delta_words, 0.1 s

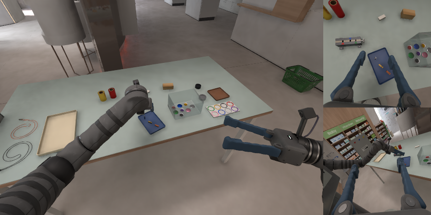R 192 346 256, -92 7 39, 38 38 84, 124. L -96 550 549, -2 81 59, 100 0 4, 75. Camera 1430, 0 70 71, 100 0 0

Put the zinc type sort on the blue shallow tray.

L up 26 near 15 tipaway 0 open 1
